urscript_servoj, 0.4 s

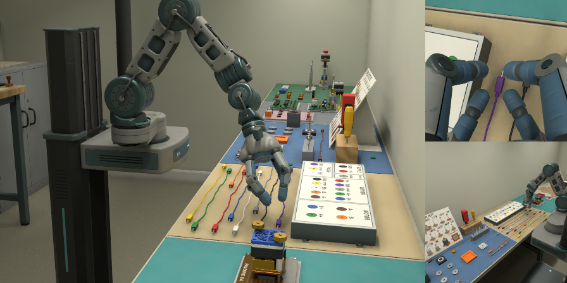R joints 83 -84 25 123 27 8 -154, 498 -310 79, 36 -45 -82, -72 43 -55, 33, tips 0 -26 158, 25 0 157, 0 26 158, -25 0 157. Torso joints 557. Base. Camera 617 -1551 525, -21 95 -24, 98 22 1
servoj([1.4400, -1.4592, 0.4349, 2.1462, 0.4772, 0.1351, -2.6919])
rq_move(203)
set_thumb([0.000, -0.026, 0.158])
set_index([0.025, 0.000, 0.157])
set_middle([0.000, 0.026, 0.158])
set_ring([-0.025, 0.000, 0.157])
set_torso([0.557])
set_base([0.000, 0.000, 0.0000])

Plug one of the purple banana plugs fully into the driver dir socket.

servoj([1.4389, -1.4565, 0.4420, 2.1495, 0.4751, 0.1237, -2.6875])
rq_move(202)
set_thumb([0.000, -0.025, 0.158])
set_index([0.025, 0.000, 0.158])
set_ring([-0.025, 0.000, 0.158])
set_base([0.000, 0.000, -0.0005])
